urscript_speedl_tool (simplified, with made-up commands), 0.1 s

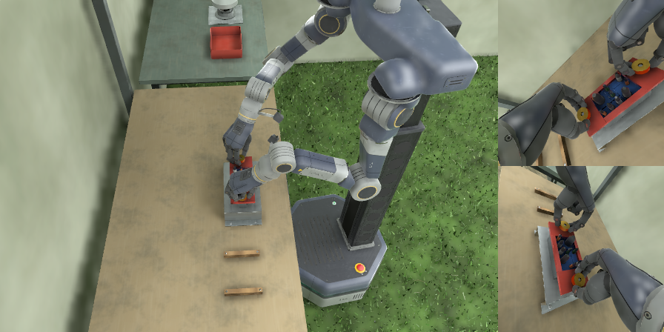R -37 1050 899, 0 100 0, -61 0 -79, 22, tips 14 29 124, 24 66 126, 6 65 125, -10 40 65, -21 39 59. L -29 1048 744, 0 100 0, 100 0 -8, 22, tips 15 -29 124, 24 -65 125, 6 -65 125, -10 -40 65, -21 -39 59. Base. Camera 1154, -1 77 63, 100 1 0

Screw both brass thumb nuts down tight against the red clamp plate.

right: speedl(in_tool([0.013, -0.022, 0.004, 0.01, 0.01, 1.69]), a=5)
right: rq_move(243)
right: set_thumb([0.012, 0.017, -0.014])
right: set_index([-0.011, -0.018, -0.014])
right: set_middle([-0.002, -0.014, -0.013])
right: set_ring([0.000, 0.000, 0.000])
right: set_little([0.009, 0.000, -0.014])
left: speedl(in_tool([-0.017, 0.027, 0.006, -0.01, -0.01, 1.69]), a=5)
left: rq_move(240)
left: set_thumb([0.000, 0.000, 0.000])
left: set_index([0.000, 0.000, 0.000])
left: set_middle([0.000, 0.000, 0.000])
left: set_ring([0.000, 0.000, -0.011])
left: set_little([0.000, 0.000, 0.000])
set_base([0.000, 0.000, 0.00])
